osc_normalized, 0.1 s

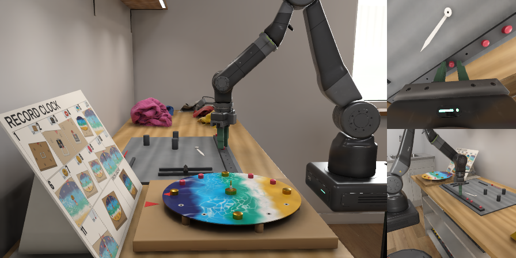R 471 -127 39, 0 0 -100, -50 -86 0, 26. Base. Camera 607 1142 344, -2 -98 -19, -100 3 0

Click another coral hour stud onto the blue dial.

[-0.001, -0.002, -0.003, 0.000, 0.000, 0.000, 0.54, 0.000, 0.000, 0.000]
